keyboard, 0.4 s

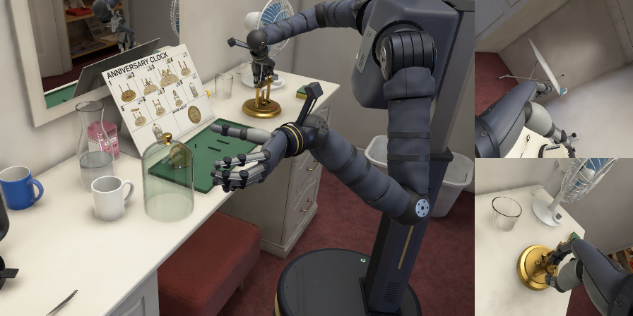R 115 627 1656, 0 100 0, 36 0 93, 25, tips 15 27 124, 23 67 126, 7 66 125, -10 40 65, -22 40 57. L -13 373 671, -99 -12 -11, -10 -10 99, 96, tips 15 12 123, 21 -106 124, 4 -106 125, -13 -107 122, -28 -104 102. Camera 762, 3 51 86, 100 -5 0

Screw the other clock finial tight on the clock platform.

R> d1 q42 ring 0 0 1 little 0 0 2
